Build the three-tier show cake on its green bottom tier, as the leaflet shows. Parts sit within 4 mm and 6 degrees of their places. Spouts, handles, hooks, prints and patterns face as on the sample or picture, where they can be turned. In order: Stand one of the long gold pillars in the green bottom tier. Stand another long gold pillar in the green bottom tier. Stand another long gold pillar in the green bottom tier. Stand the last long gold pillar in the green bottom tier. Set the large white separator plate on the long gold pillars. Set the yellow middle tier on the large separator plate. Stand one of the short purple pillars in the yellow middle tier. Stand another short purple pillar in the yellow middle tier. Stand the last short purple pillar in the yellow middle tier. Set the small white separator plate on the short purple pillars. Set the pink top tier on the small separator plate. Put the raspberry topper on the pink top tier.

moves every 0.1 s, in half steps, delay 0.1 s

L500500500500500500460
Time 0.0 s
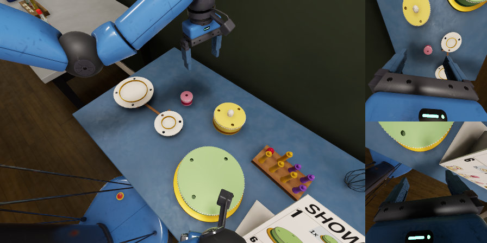C559 R511626241502600502599498489094e437593217 L512596365508600498414506449094e439565333

R495498509503500500500 L500504497498498499460
R489496522508500499500 L499508492494494498460
R478492544515498498500 L498518485491486495500
R464488569524498497500 L496530478487478491460
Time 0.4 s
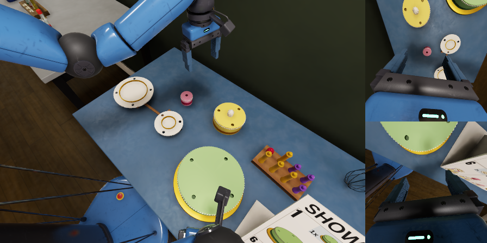C559 R508626246503600508599498489094e435592216 L512599363510599495417505445076e438566333

R452484583531496498500 L495538472482474490461
R443482583535496499500 L494540471482472487500
R437482575535496499500 L497540470482472484500
R431482564535498499500 L497540470483472486500
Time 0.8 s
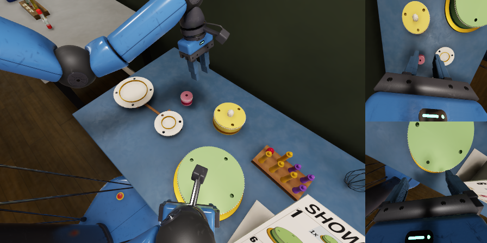C559 R497622264504595532600498491094e427591210 L511608357522596485431504428037e430573331

R421482551537498497500 L498538472485472484500
R415480537537496497500 L498540472486472483500
R408478526535496499500 L498540472486472483500
R406480516535496499500 L497538473486474483500
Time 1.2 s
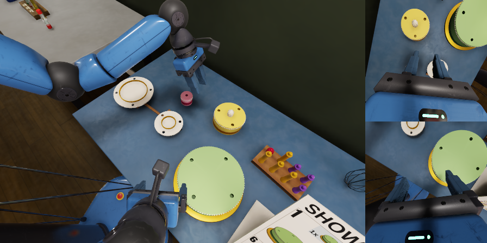C559 R478618273505583555600499493094e411583196 L511617351537591480449503414037e420581326

R418482509531498501500 L498538475487474481500
R439486506523498501500 L498538475489472480500
R460492503514498499500 L500538476491472479500
R479496500508500499500 L500540476491472479500
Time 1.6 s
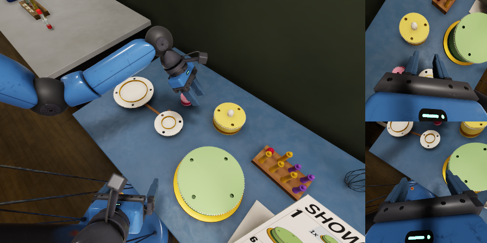C559 R464615274504572569600500495094e401572182 L510625345554582483468501405037e408587319

R490498499 L499534480493476483500
R494500500 L498524485496482486500
R496500502 L499516492498488490500
L500510494498492493500
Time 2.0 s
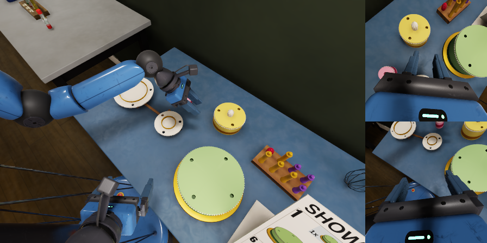C559 R463615274504571570600500495094e401571179 L510631341565575488482500402037e400590314

L500504497
hold
hold
B501499499
B505493496
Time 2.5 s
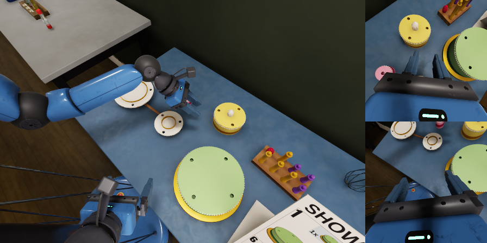C559 R463615274504571570600500495094e401571179 L510631341566574489484500401037e399591314

B512482491
B520471485
R512502495502498501500 B527461479
B531454475
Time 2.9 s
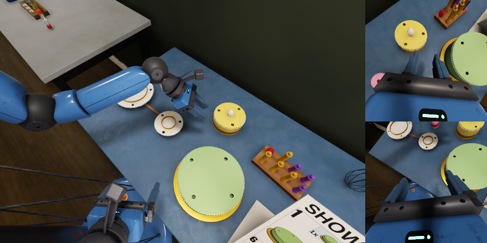C559 R472614269507571570600499491094e411571175 L522631334566574486480500402037e415591309

B533450474
B533451474
L496498499 B531454475
B527460478
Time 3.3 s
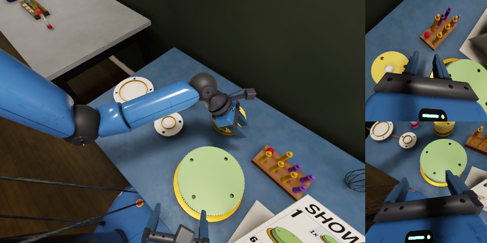C559 R501615253511571570599500484094e430571166 L556632314564575481472500404037e445591299

B521469483
B514480489
B506492495
hold
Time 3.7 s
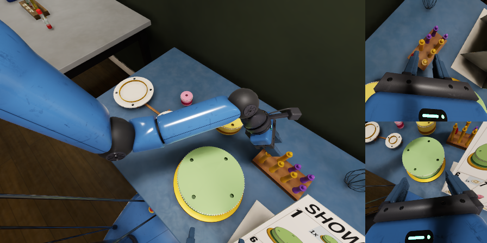C559 R515615243514571569598500479094e438571161 L573632302563575479468500405037e458591293

hold
hold
hold
hold
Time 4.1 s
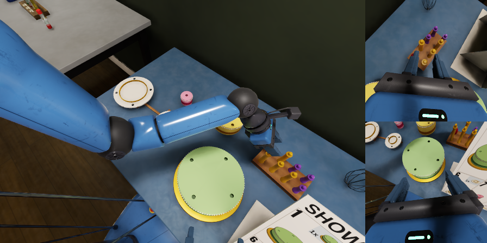C559 R513615245515571569598499479094e437571162 L570631303564574478468500405037e457591294

hold
hold
hold
hold
